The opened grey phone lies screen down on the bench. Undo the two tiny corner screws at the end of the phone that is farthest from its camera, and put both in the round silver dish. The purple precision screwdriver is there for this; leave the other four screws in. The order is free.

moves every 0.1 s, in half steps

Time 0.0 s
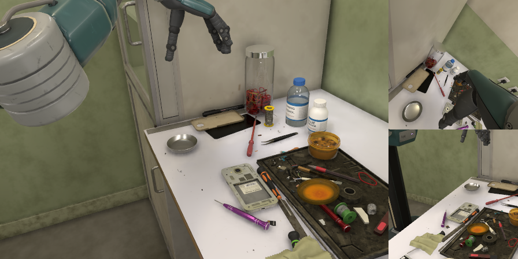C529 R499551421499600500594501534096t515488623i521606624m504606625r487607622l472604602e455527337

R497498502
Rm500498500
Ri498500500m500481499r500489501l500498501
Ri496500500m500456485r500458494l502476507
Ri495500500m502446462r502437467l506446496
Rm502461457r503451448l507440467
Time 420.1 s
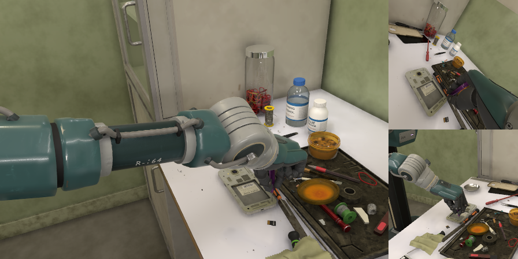C529 R529600370505599514564486575000t516541624i524555626m506555625r490541561l479540555e440536308

R500504500500426500500
R500504500500424500500
R498502501501434502500
R497502502500450500500
R497502502500472500500
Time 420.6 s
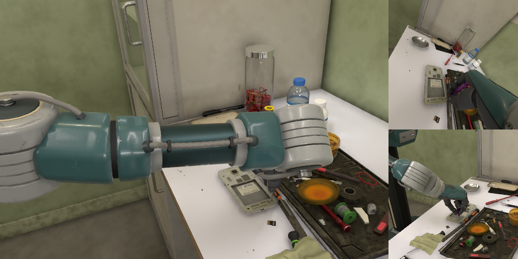C529 R530600369498599515517485597000t516541624i524555626m506554625r490541561l479540555e450543326

Rt499504499m500499500r500500501
R494502501
hold
hold
R497496502
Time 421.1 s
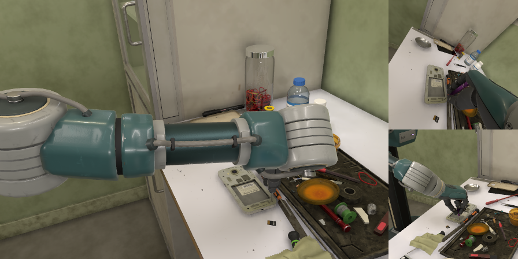C529 R530600369497599515516485598000t516540625i524555626m506555625r490541562l479540556e451544328

R497488502498502501500
R495486503498520501500
R494488501500542500500
R490492499500564500500
R491496501500576500500e451472418
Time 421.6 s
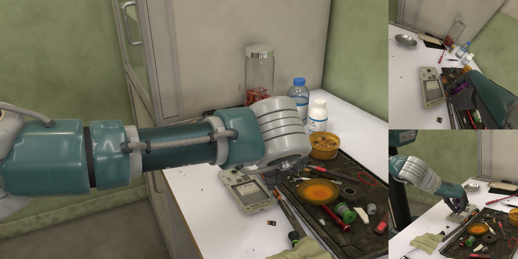C529 R530598369501599514546487588000t515540625i524555626m506555626r490541562l479540556e445542316

R492496505502576499500e464464440
R494496506503564498500e477460463
R497496507502554499500e487464482
R496498505502548499500
R493498504500548500500
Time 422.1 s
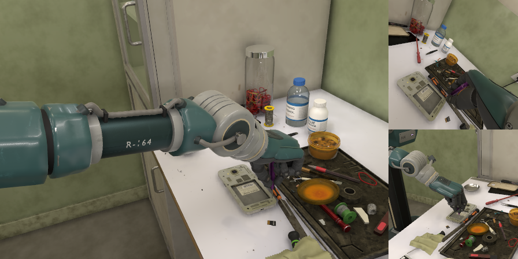C529 R529598370509599513583486554000t515540625i524555626m506555626r490541562l479540556e439532307

R493498504500548500500
R496496505500550500500
R498500504502552499500
R498498504502552499500
R499498506500566500500
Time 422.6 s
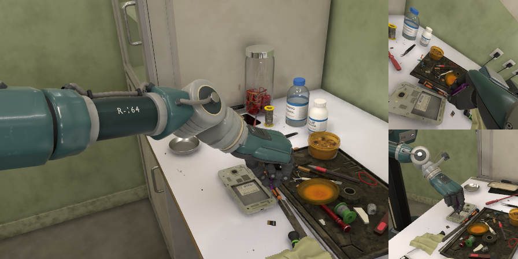C529 R529598370513599508598486514000t515540625i524555626m506555626r490541562l479540556e440529308

R500498507500586500500
R499498510501602497500
R501498509501608497500
R503498508500610500500e556504611
R501498506501610502500
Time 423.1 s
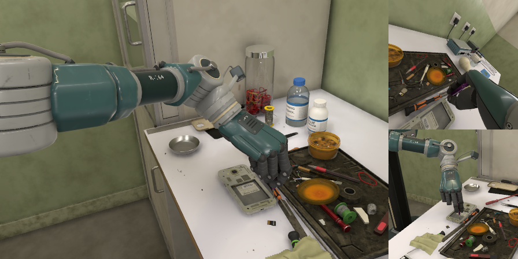C529 R530598371515599495573485433000t515540625i524555626m506555626r490541562l479540556e451531326

R501496506500606500500
R500498504501604502500
R502500503501592502500
R500500504499576503500
R497500502498548501500
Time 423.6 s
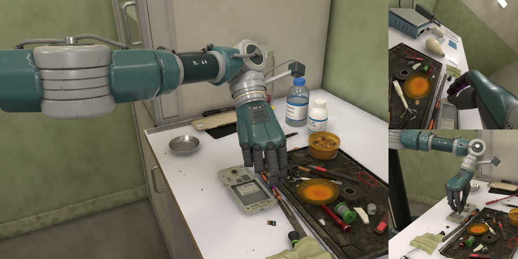C529 R531598372507599486505485401000t515540625i524555626m506555626r490541562l479540556e458537356

R496498500500514500500
R496498498500494500500e500494496
hold
R497498502500496500500
hold
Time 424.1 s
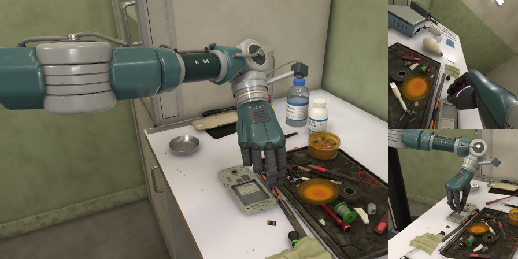C529 R531598372507599486505485401000t515540625i524555626m506555626r490541562l479540556e458537358

hold
hold
R496502500502500499500
R494506501503500501500
R494506501
R496504500
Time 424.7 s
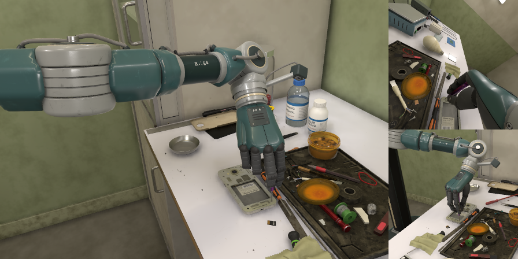C529 R530599372506599487505487401000t515540625i524555626m506555626r490541562l479540556e458537357

R498504501
R497504499
hold
hold
hold
R496500500500496500500
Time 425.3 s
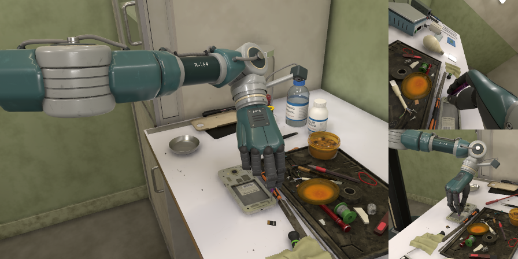C529 R530600372507599487506487401000t515540625i524555626m506555626r490541562l479540556e458538357

R496500500500490500500
R496502500500482500500
R494502499500474500500t501505499i499497499
R494504499500454500500
R493504497500436500500e488480418
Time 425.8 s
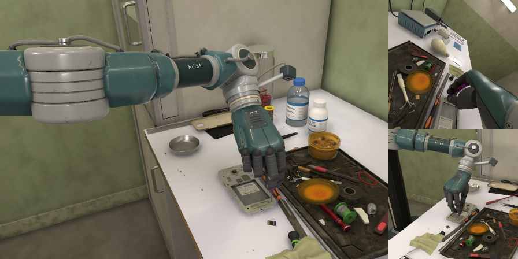C529 R530600372509599489525487404000t516541625i524555626m506555626r490541562l479540556e458536349

R492504495500426500500
R492504495500424500500
R493504497500422500500
R493504497498422501500e466490415
R492504495498422501500
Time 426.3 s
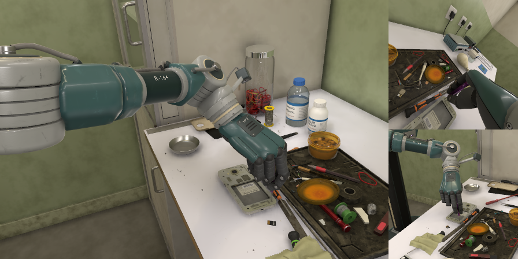C529 R529600371514599496578487439000t516541625i524555626m506555625r490541562l479540556e451532326

R494504494500422500500
R496504493500422500500e462502432
R497504495500422500500e460496440
R497506495500422500500
R497506495500424500500t499504498m500498499
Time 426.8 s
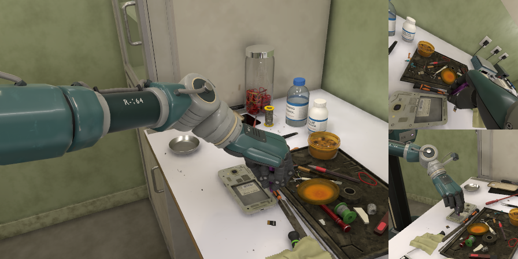C529 R528600371513599506599487501000t516541625i524555626m506555626r490541562l479540556e442531310

R497506495500432500500
R500504496500442500500e493486493
R500504496500448500500
R501504497498452501500
R499506498500452500500
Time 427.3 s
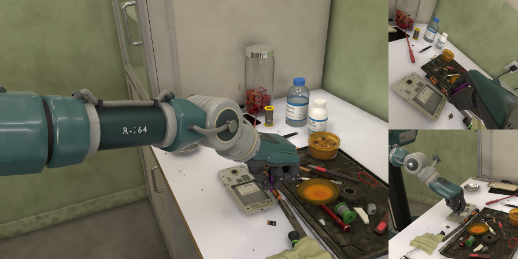C529 R529600370508599511587487548000t516541624i524555626m506555625r490541562l479540556e440529307

R499504498500452500500
R498506497500444500500e507564512
R499506498498434501500
R501506497498426501500
R502506499500424500500
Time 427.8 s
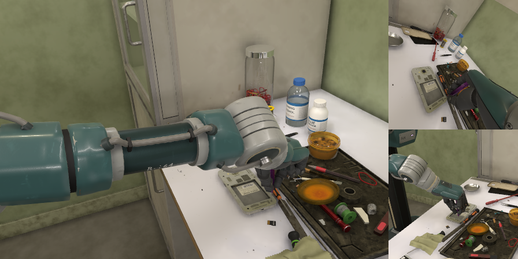C529 R529600369502599513552488585000t516541624i524555626m506555625r490541562l479540556e443541313

R500506500500432500500
R498506501500446500500
R496504500500466500500
R494504501500484500500
hold
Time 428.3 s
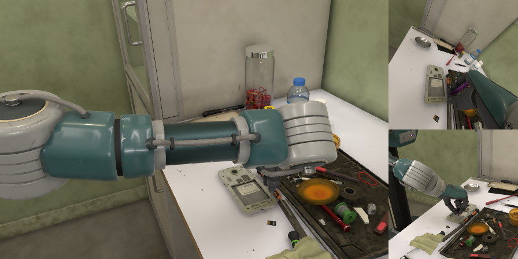C529 R530600369497599514516487598000t515540624i524555626m506555625r490541562l479540556e451544328

R496504500498498501500
hold
hold
hold
hold
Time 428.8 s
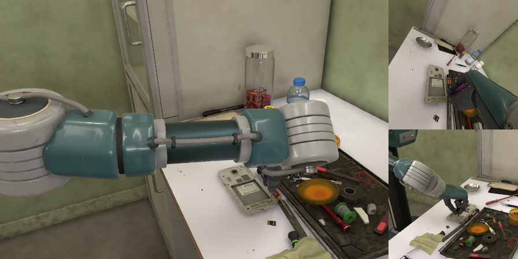C529 R530600369497599514515487598000t515540624i524555626m506555625r490541562l479540556e452544329

R497498502
R497490502500504500500
R497488502500522500500
R494488501500542500500
R490494499497566499500
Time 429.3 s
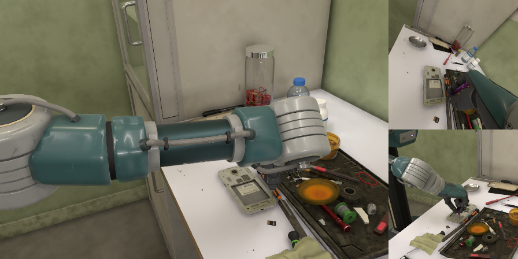C529 R530598369498599513529488595000t515540624i524555626m506555625r490541562l479540556e448543321

R491496501499580498500e449470414
R490496504502580499500e457458435
R493496507503568498500e477458463
R494498506502556499500
R496498505500552500500
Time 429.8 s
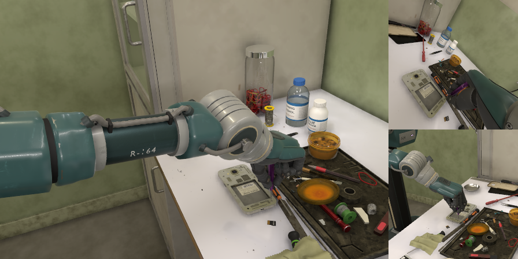C529 R529598370507599512578487562000t515540624i524555626m506555625r490541562l479540556e439534307

R495496503500554500500
R494498506502554499500
R496498505502554499500e509486511
R498498504500554500500
R498498504500562500500
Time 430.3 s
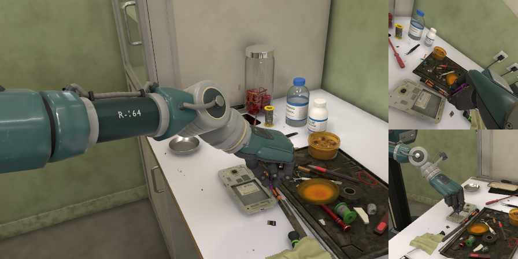C529 R528598370511599508597487521000t515540624i524555626m506555625r490541562l479540556e440529308

R497500507502580499500
R498498508502596499500e546504566
R501496509502606499500
R501496509500608500500e557500606
R501498506500610500500e552506616
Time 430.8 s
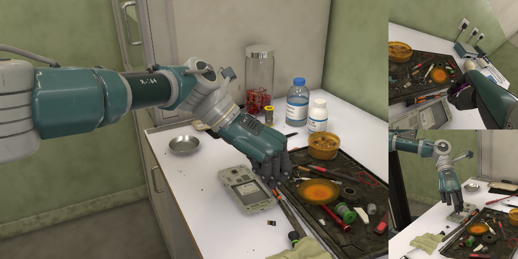C529 R529598371514599498582487445000t515540624i524555626m506555625r490541562l479540556e450530324

R501498506500608500500
R501498506500604500500
R501498506499598503500
R500498504499580503500
R498498504501558502500
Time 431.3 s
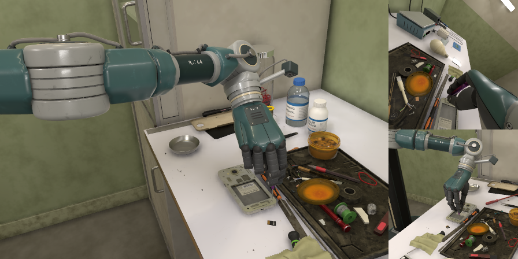C529 R530598372508599488513487402000t515540624i524555626m506555625r490541562l479540556e458536353

R496498500500524500500e501504542
R496500500500498500500
R497498499
hold
hold
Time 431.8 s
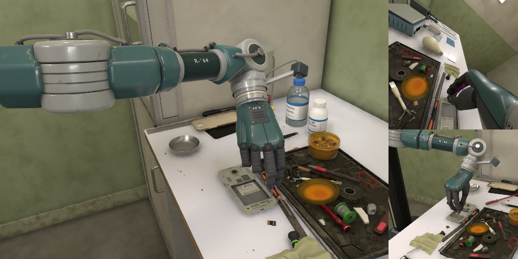C529 R530598372506599487505487401000t515540624i524555626m506555625r490541562l479540556e458536357

R497498502
hold
hold
hold
R497502499
R497504499
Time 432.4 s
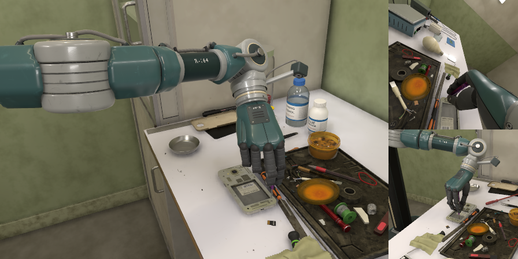C529 R530598372507599487505487401000t515540624i524555626m506555625r490541562l479540556e458536357

R497506499
R496504500
R496504500
R496504500
hold
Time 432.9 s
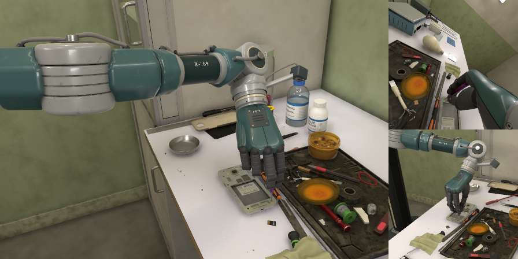C529 R530599371507599487505487401000t515540624i524555626m506555625r490541562l479540556e458537357

hold
R498500501500496500500
R498500501500490500500
R496502500500482500500
R494502499500472500500
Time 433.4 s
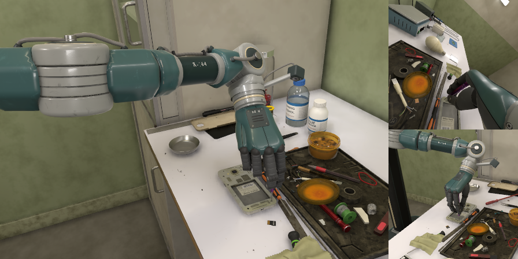C529 R530600372507599488511487402000t515540624i524555626m506555625r490541562l479540556e458536354

R494504499500454500500
R493504497500436500500
R492504498500426500500
R492504495500422500500
R493504497498422501500
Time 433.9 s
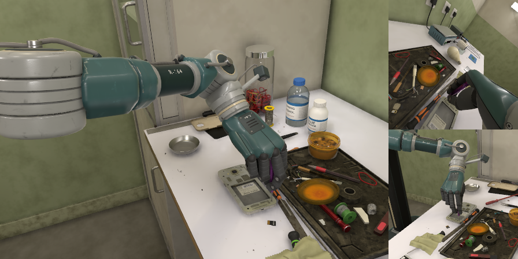C529 R529600371513599493559487421000t515540624i524555626m506555625r490541562l479540556e454533334

R493504497498422501500
R493504497500422500500
R494504494500422500500
R494504494500422500500
R497504495500422500500
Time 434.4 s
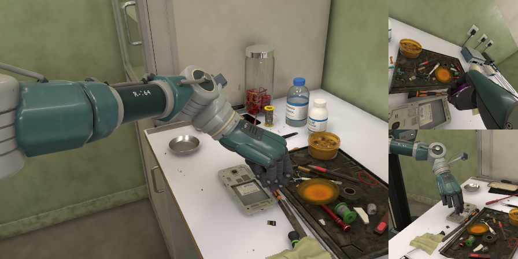C529 R529600371514599502596487474000t515540624i524555626m506555625r490541562l479540556e445533315

R497506495500422500500
R497506495498424501500
R497504495498434501500
R498504497500444500500
R500504496500448500500
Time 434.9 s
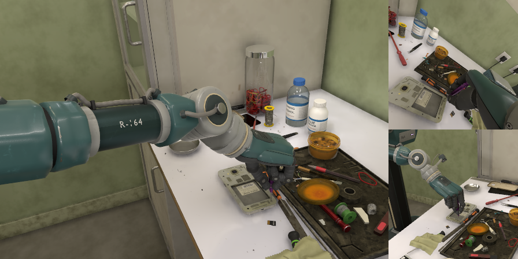C529 R528600370510599509594487533000t515541624i524555626m506555625r490541562l479540556e439532307

R500504496500450500500
R501504497500452500500
R499506498500452500500e508520509
R499506498500444500500e514538519
R499504498498434501500
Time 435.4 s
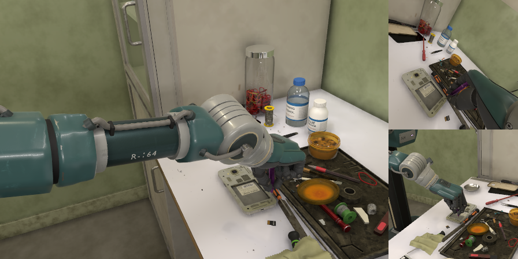C529 R529600369506599512571487569000t515540624i524555626m506555625r490541562l479540556e440536308

R501506497498426501500
R502506499500424500500
R500506500501432502500
R498504501500446500500
R496504500500464500500
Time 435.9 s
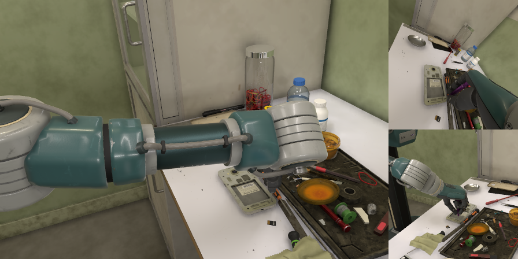C529 R530600369498599514522487597000t515540624i524555626m506555625r490541562l479540556e450544325

R494504501
hold
hold
hold
R495498503
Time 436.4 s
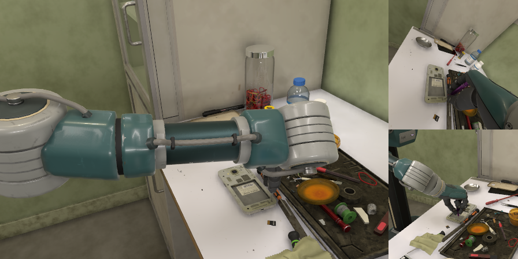C529 R530600369497599514515487598000t515540624i524555626m506555625r490541562l479540556e451544328

R497490502498502501500
R497488502498520501500
R494488501500542500500
R490492499500566500500e450482406
R491496501499582498500e447468413
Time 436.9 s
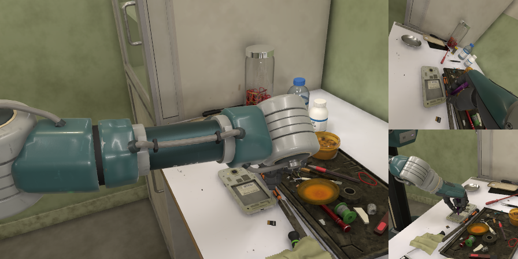C529 R530598369500599513540488591000t515540624i524555626m506555625r490541562l479540556e446542316

R492496505502580499500e461460437
R493496507503566498500
R494498506502556499500
R495498503500554500500
R495496503500554500500e501464502
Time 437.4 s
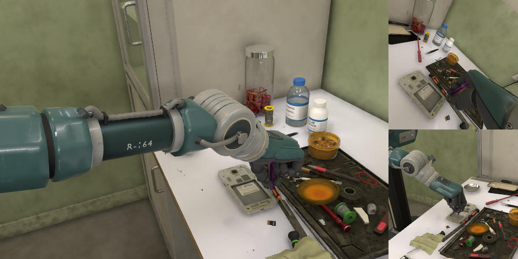C529 R529598370507599511583488555000t515540624i524555626m506555625r490541562l479540556e439533306

R495498503502554499500
R497498507502554499500
R496500505500554500500
R499496506500562500500
R499496506502580499500e530500540
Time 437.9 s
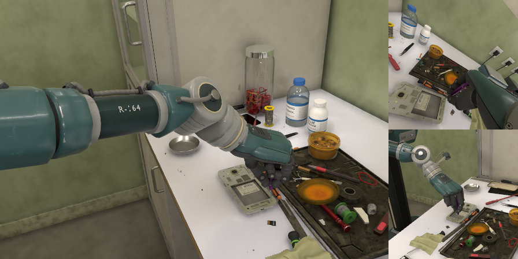C529 R528598370512599507599488510000t515540624i524555626m506555625r490541562l479540556e441529309

R498498508502596499500
R499498510499606498500
R501498509500608500500e557502606
R501498506500610500500e552504616
R502498503500608500500
